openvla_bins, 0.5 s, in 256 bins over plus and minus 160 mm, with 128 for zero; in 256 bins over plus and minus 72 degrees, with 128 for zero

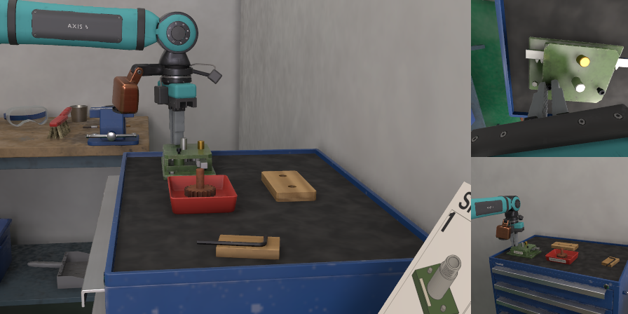R -126 -40 1307, -1 97 22, 45 20 -87, 9. Camera 1277, 1 -97 -23

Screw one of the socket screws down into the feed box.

128 128 128 128 89 118 55
